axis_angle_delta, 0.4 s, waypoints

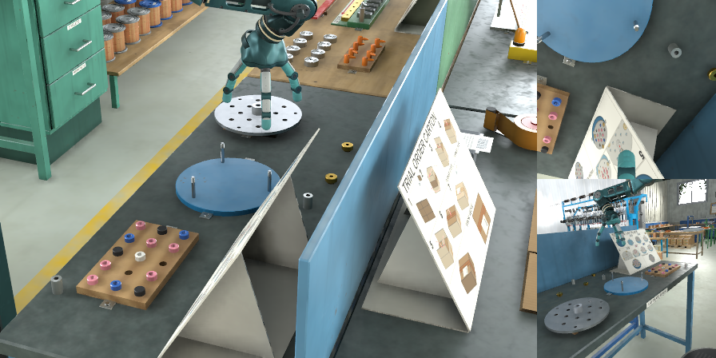R 507 321 228, 0 0 -100, 100 0 0, 148, tips 0 -84 153, 73 42 153, -73 42 153. Base. Camera 1179 -1046 940, -37 78 -50, 90 44 1

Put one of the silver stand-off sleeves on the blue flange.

position: 0.6 0.2 -0.8; rotation: 0.39 -0.45 0.81 3.8; gripper: 13.4; thumb: 0.0 1.2 0.0; index: -1.0 -0.6 0.0; middle: 1.0 -0.6 0.0
